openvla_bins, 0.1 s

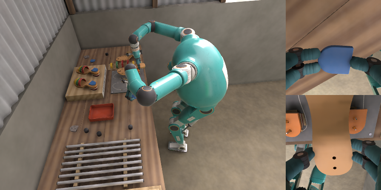R -33 -247 1411, 15 68 71, -10 -71 70, 53, tips 0 -37 145, 12 32 146, -12 35 146. L -59 13 1187, 6 71 70, 57 -60 56, 41, tips 0 32 130, 12 -26 130, -12 -26 130. Base. Camera 956, -4 -71 -71

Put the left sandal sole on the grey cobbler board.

129 137 130 128 128 128 78 128 128 128 128 128 128 128 128 128 128 128 128 128 128 128 52 128 128 128 128 128 128 128 128 128 128 128 128
